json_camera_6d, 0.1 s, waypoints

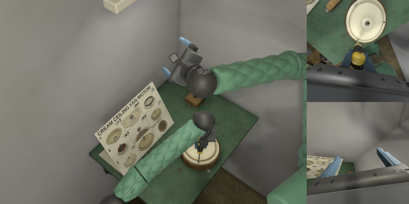R 72 -161 1087, -34 -51 79, 49 -81 -32, 110. L 221 205 1465, 5 60 80, 100 -6 -1, 31. Camera 2392, -4 -60 -80
{"right": {"position": [0.072, -0.161, 1.087], "rotation": [-0.805, -0.274, -0.526, 0.485, -0.815, -0.318], "gripper": 0.110}, "left": {"position": [0.221, 0.205, 1.465], "rotation": [-0.036, -0.798, 0.601, 0.998, -0.056, -0.015], "gripper": 0.031}}

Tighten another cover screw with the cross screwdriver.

{"right": {"position": [0.072, -0.162, 1.088], "rotation": [-0.805, -0.275, -0.526, 0.486, -0.814, -0.317], "gripper": 0.110}, "left": {"position": [0.220, 0.204, 1.462], "rotation": [-0.037, -0.794, 0.607, 0.998, -0.057, -0.014], "gripper": 0.020}}
